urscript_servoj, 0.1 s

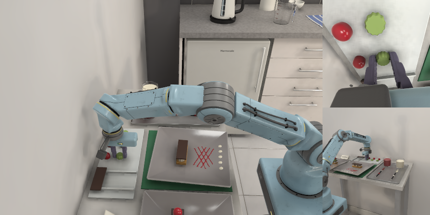R joints -15 56 -33 61 4 84 51, 717 8 20, 0 0 -100, -100 0 0, 25. Torso joints 434. Camera 507 718 728, 6 -81 -58, -100 -6 -2
servoj([-0.2701, 0.9698, -0.5846, 1.0609, 0.0724, 1.4710, 0.8859])
rq_move(168)
set_torso([0.434])

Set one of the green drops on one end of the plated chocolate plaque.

servoj([-0.2695, 0.9637, -0.5860, 1.0539, 0.0634, 1.4860, 0.8830])
rq_move(171)
